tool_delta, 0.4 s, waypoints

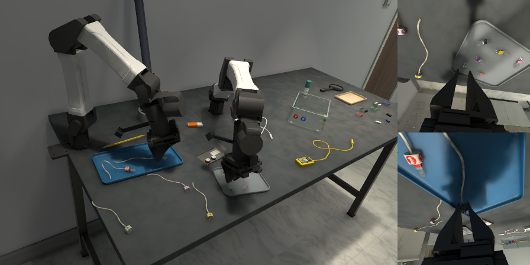R -65 601 772, 34 94 3, -12 1 99, 16. L 169 591 687, 11 98 -19, 84 1 54, 22. Camera 634, 6 54 84, 99 -12 0

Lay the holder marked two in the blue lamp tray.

R502500503500500500496 L502501504
